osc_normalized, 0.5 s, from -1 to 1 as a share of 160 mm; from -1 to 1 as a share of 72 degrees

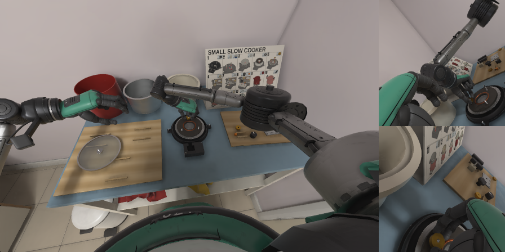R 522 -77 50, 1 -1 -100, 8 -100 1, 17, tips 14 32 124, 24 64 126, 6 63 125, -10 42 56, -22 41 51. L 427 175 197, 20 -55 -81, -27 77 -58, 46, tips 15 -16 125, 24 -77 125, 6 -77 125, -10 -40 66, -21 -39 60. Base. Head -9 48. Camera 103 -12 513, 61 -10 -79, -16 -99 1

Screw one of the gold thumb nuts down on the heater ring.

[0.020, 0.002, 0.009, 0.000, -0.002, 0.021, 0.59, -0.013, -0.102, 0.030, 0.012, 0.070, 0.016, -0.004, 0.042, 0.014, 0.000, 0.000, 0.000, -0.003, -0.006, 0.007, 0.000, 0.000, 0.000, 0.000, 0.000, 0.000, 0.04, 0.000, 0.000, 0.000, 0.000, 0.000, 0.000, 0.000, 0.000, 0.000, 0.000, 0.000, 0.000, 0.000, 0.000, 0.000, 0.000, 0.000, 0.000, 0.000, 0.000]
